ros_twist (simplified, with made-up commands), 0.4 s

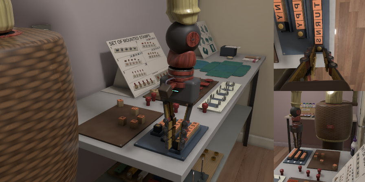R 411 -228 39, 0 1 -100, 5 -100 -1, 19. Camera -181 -488 395, 79 52 -32, 55 -84 1

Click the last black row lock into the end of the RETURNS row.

twist: {linear: {x: -0.006, y: 0.004, z: -0.023}, angular: {x: 0.00, y: 0.00, z: 0.00}}
gripper: {position: 0.009}
